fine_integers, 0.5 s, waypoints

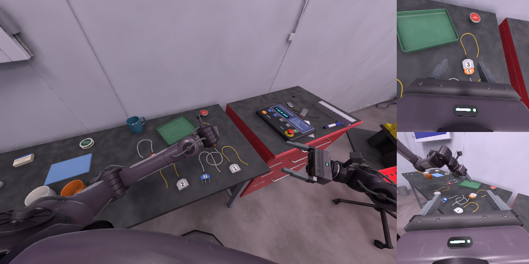R 463 -257 212, 25 97 -7, 96 -24 12, 110. L 581 80 136, 68 16 -71, 40 -90 18, 72. Camera 133 15 640, 66 14 -74, 21 -98 0
46338,-25728,21158,-14055,-12229,-14354,11000,58145,8026,13589,28123,6993,11891,7200

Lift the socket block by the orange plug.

46288,-25728,21185,-14053,-12244,-14364,11000,60674,2371,5705,30291,10202,9440,7200
